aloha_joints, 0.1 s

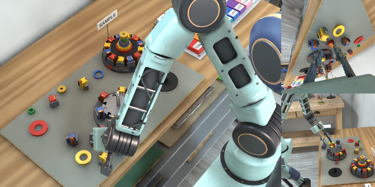R joints -8 28 44 136 -84 55 -18, 405 165 72, 54 -28 -80, 64 75 17, 45. Torso joints 306. Base. Camera -116 623 1106, 41 -49 -77, -77 -64 0
[-0.136, 0.493, 0.765, 2.368, -1.470, 0.958, -0.311, 0.33, 0.306, 0.000, 0.000, 0.000]

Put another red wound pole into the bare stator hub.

[-0.222, 0.539, 0.729, 2.438, -1.683, 1.036, -0.166, 0.33, 0.306, 0.000, 0.000, 0.000]
